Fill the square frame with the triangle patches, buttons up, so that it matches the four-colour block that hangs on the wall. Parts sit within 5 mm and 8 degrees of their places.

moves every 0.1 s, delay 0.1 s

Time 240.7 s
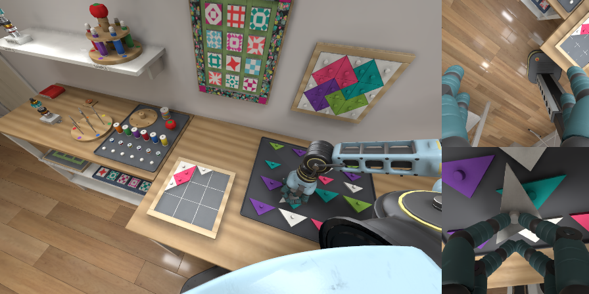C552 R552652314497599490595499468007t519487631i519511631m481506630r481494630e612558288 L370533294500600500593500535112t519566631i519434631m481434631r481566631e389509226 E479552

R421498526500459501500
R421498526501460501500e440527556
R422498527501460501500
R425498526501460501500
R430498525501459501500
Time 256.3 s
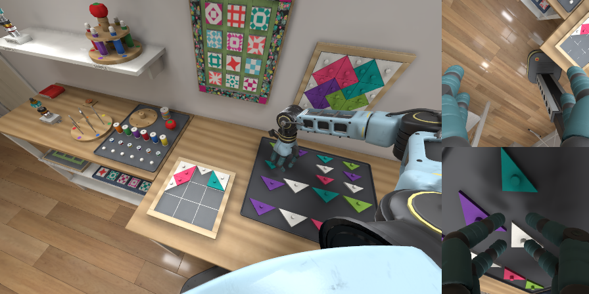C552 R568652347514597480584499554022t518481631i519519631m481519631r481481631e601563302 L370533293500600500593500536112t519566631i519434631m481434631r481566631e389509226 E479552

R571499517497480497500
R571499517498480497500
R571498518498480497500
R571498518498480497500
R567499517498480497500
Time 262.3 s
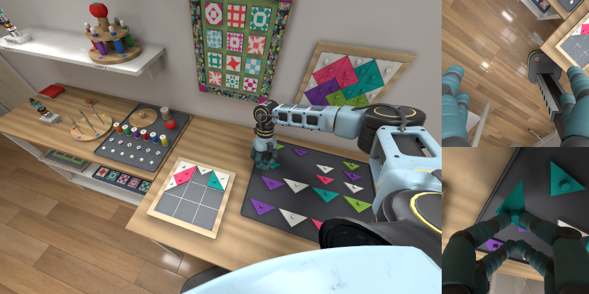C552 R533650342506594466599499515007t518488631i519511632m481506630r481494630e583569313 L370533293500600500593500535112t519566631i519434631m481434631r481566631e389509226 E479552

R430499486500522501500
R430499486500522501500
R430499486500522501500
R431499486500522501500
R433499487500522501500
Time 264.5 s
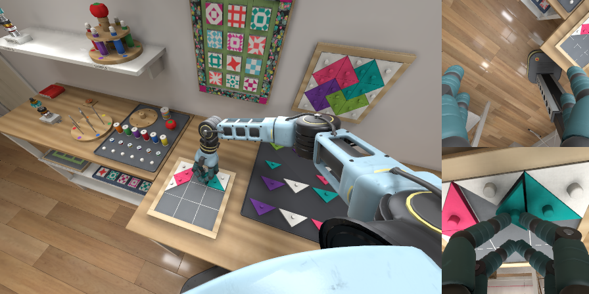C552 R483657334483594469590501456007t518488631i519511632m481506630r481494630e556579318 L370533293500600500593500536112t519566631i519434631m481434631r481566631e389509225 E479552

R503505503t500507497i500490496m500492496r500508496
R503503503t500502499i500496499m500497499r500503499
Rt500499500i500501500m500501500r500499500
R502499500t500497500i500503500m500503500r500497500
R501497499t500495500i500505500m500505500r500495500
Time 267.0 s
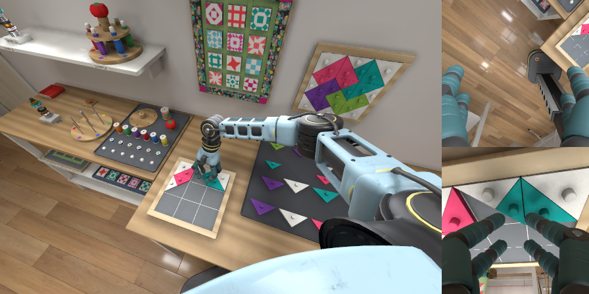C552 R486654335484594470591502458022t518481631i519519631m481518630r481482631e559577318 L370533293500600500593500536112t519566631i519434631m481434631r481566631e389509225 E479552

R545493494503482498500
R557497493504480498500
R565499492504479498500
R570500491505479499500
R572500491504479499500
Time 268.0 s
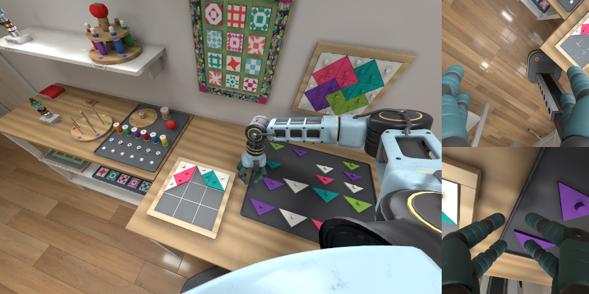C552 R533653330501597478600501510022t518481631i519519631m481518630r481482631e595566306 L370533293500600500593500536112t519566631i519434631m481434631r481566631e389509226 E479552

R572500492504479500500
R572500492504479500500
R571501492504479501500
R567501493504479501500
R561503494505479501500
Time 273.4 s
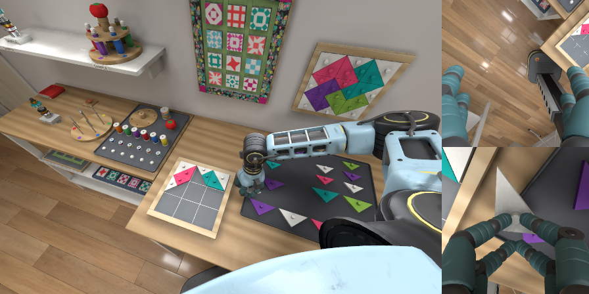C552 R515651315503599490597499525007t518489630i519512631m481506630r481495630e585571312 L370533293500600500593500536112t519566631i519434631m481434631r481566631e389509226 E479552

R426499486500512501500
R426499486500512501500
R427499486501512501500
R427499486501512501500e432511505
R427499486501511501500
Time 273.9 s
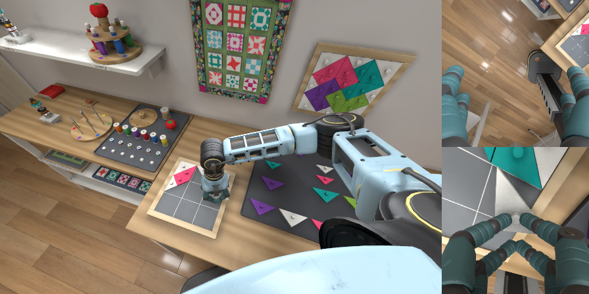C552 R486651310502599489600499508007t518489630i519512631m481506630r481495630e559579317 L370533293500600500593500536112t519566631i519434631m481434631r481566631e389509225 E479552

R427499487500511501500
R427499487500512501500
R430499488501512501500
R435499489501512501500
R445501491501511502500
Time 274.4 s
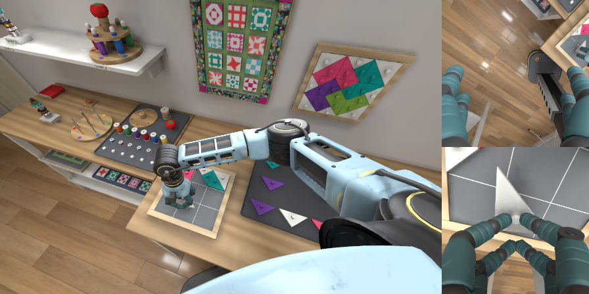C552 R459651306501599489600499494007t518489630i519512631m481506630r481495630e532581313 L370533293500600500593500536112t519566631i519434631m481434631r481566631e389509225 E479552

R458506493501510502500
R473512496501507501500
R486517498
R496517500
R500512500
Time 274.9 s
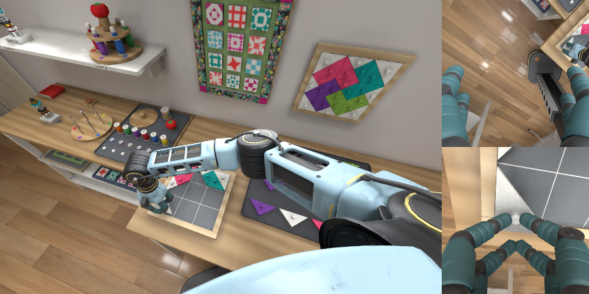C552 R445655304499599489599499483007t518489630i519512631m481506630r481495630e520583307 L370533293500600500593500536112t519566631i519434631m481434631r481566631e389509226 E479552

hold
hold
R502500500500500501500
hold
hold
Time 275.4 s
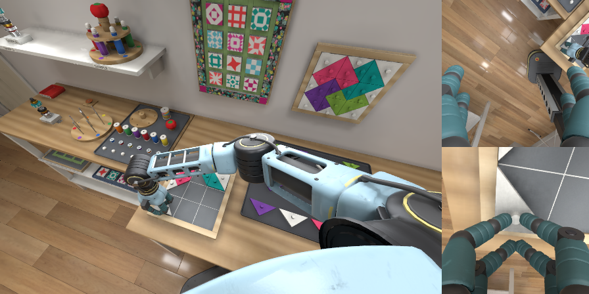C552 R445657304498599490599500483007t518489630i519512631m481506630r481495630e520583306 L370533293500600500593500535112t519566631i519434631m481434631r481566631e389509226 E479552

R502501500501501500500
R502503501
R502505500
R501506500
R500506500
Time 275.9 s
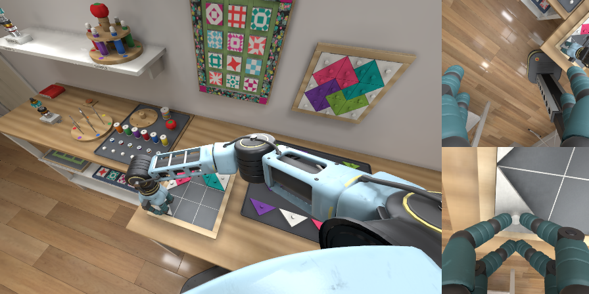C552 R445659304498600490598500482007t518489630i519512631m481506630r481495630e520584306 L370533293500600500593500536112t519566631i519434631m481434631r481566631e389509226 E479552

R500505501t500506498i500490496m500492496r500508496
R500503501t500502499i500497499m500497499r500503499
Rt500499500i500501500m500501500r500499500
R501499499t500497500i500503500m500503500r500497500
R501497499t500495500i500505500m500505500r500495500
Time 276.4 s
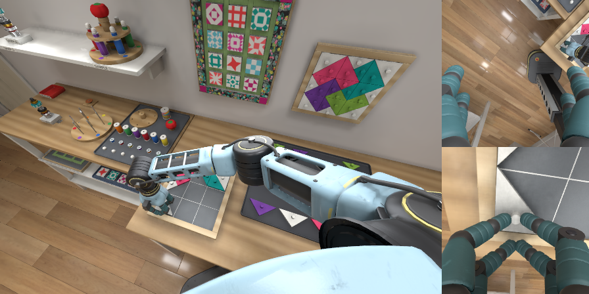C552 R445661304498600490598500482010t518488631i519514631m481508630r481493631e519584305 L370533293500600500593500536112t519566631i519434631m481434631r481566631e389509226 E479552

Rt500493500i500507500m500509500r500489500
Rt500496500i500503500m500509500
Rm500507500
hold
Rm500502501
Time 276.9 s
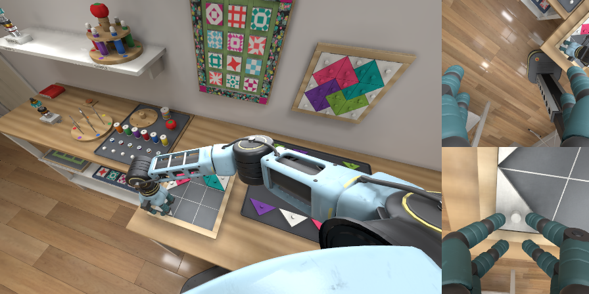C552 R444660304498600490598500482021t518482631i519519631m481517630r481483631e519584305 L370533293500600500593500536112t519566631i519434631m481434631r481566631e389509226 E479552

hold
Rr500499500
hold
R503499499
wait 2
R502499500
hold
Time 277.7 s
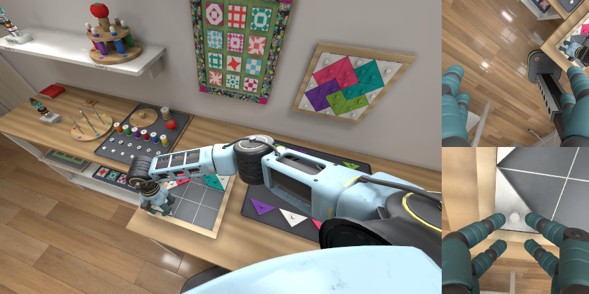C552 R445660304498600490598500482021t518482631i519519631m481519631r481481631e520584305 L370533293500600500593500536112t519566631i519434631m481434631r481566631e389509226 E479552

hold
R501493500
R503487500500501500500
R509481501500504501500
R518481503500508501500
R531485506500512500500
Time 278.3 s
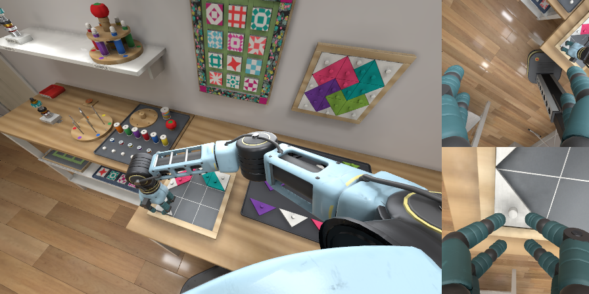C552 R447655305497600491598501479021t518482631i519519631m481519631r481481631e523583309 L370533293500600500593500536112t519566631i519434631m481434631r481566631e389509226 E479552

R544492510500516500500
R556497513499518500500
R564499514499519500500
R569499515499519499500
R570500516499520499500
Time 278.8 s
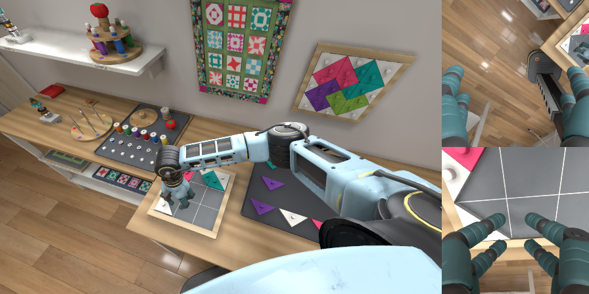C552 R467653310495600492590501456021t518482631i519519631m481519631r481481631e545583316 L370533293500600500593500535112t519566631i519434631m481434631r481566631e389509225 E479552

R571500516499520499500
R571500516499520499500
R571500517499519500500
R572500517500519500500
R572501517500519499500
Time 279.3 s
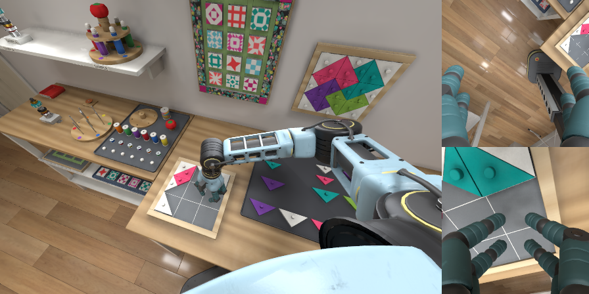C552 R498653317492599493573501432021t518482631i519519631m481519631r481481631e573579314 L370533293500600500593500536112t519566631i519434631m481434631r481566631e389509225 E479552

R572500517500520499500
R571500517499520499500
R571500517499520500500
R571500517499519500500
R570500517500519500500
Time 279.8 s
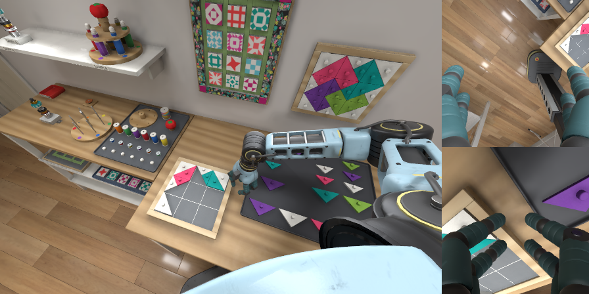C552 R523653324491599494554500416021t518482631i519519631m481519631r481481631e596571304 L370533293500600500593500536112t519566631i519434631m481434631r481566631e389509226 E479552

R566500517500519499500
R560502515500519499500
R548506513500517499500
R535511509500514500500
R521512505500509500500
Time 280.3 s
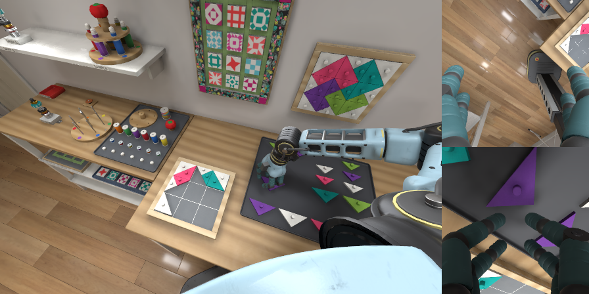C552 R545655330490599496531500405021t518482631i519519631m481519631r481481631e607564294 L370533293500600500593500536112t519566631i519434631m481434631r481566631e388509226 E479552

R510511502
hold
hold
hold
hold
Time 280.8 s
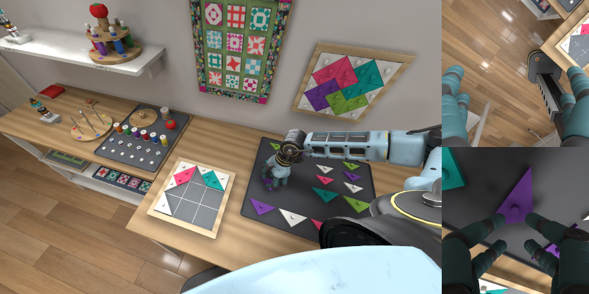C552 R548658331490599497528500404021t518482631i519519631m481519631r481481631e607564294 L370533293500600500593500536112t519566631i519434631m481434631r481566631e389509226 E479552

hold
hold
hold
R499500499
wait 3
R500507499
R499514499
R499516499
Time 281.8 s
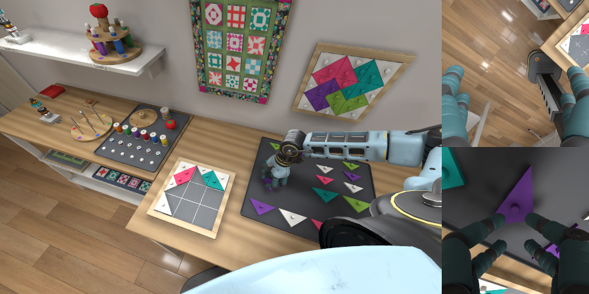C552 R548659331490599497528500404021t518482631i519519631m481519631r481481631e607565295 L370533293500600500593500536112t519566631i519434631m481434631r481566631e389509226 E479552

R500514499t500504500i500495500m500495500r500504500
R501509499
Rt500504500m500495500
Rt500504500i500495500m500495500r500504500
R500500499t500504500i500495500m500495500r500504500
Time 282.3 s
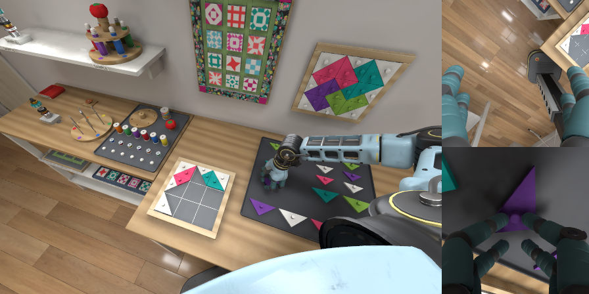C552 R548664331490599497528500404012t518486631i519514631m481514631r481485631e606567295 L370533293500600500593500536112t519566631i519434631m481434631r481566631e389509226 E479552

Rt500504500m500495500r500504500
Rt500499500i500501500m500495500r500504500
Rm500495500r500504501
Rm500495500r500504501
Rr500504500
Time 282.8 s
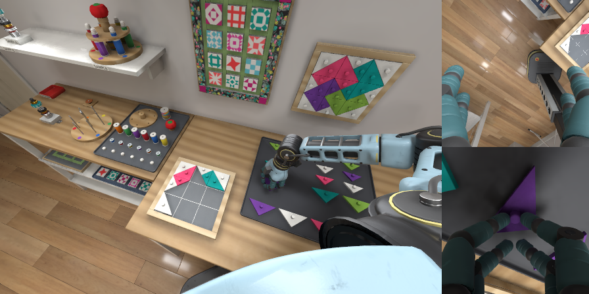C552 R547664331490599497528500404011t518486631i519514631m481506631r481491631e605567295 L370533293500600500593500536112t519566631i519434631m481434631r481566631e389509226 E479552

Rt500501500i500498499m500498499r500502499
Rt500504499i500493498m500494497r500506497
Rt500508497i500488495m500489494r500511494
R500496499t500509497i500486495m500487494r500513494
R500490499m500488494
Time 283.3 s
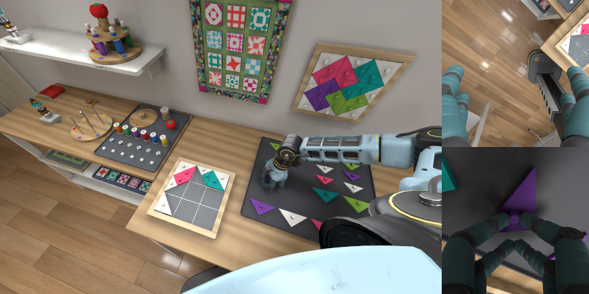C552 R547664331490599497528500404008t518488631i519512631m481505631r481493630e606567295 L370533293500600500593500536112t519566631i519434631m481434631r481566631e389509226 E479552

R496481498500496500500m500488494
R490474495500489500500
R479471492500479500500
R467472488500469500500
R456479485500462500500e481508520
